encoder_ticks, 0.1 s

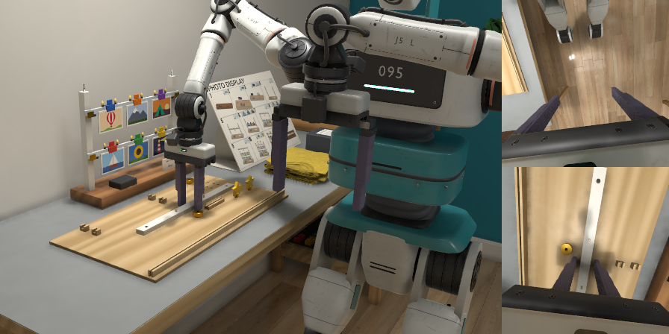R joints 45 123 -96 129 -101 41 9, 135 -498 22, 0 0 -100, 1 -100 0, 42. L joints 103 11 -86 85 103 -97 76, 440 -5 262, 0 0 -100, 0 100 0, 128. Torso joints 341. Base. Camera 1202 332 574, -81 -49 -31, -53 85 3
2558,3443,956,3516,900,2510,2155,42,3223,2168,1069,3019,3216,941,2914,128,341,0,0,2048

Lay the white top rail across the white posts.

2558,3443,956,3516,899,2510,2155,2,3223,2168,1069,3019,3216,941,2914,128,341,0,0,2048
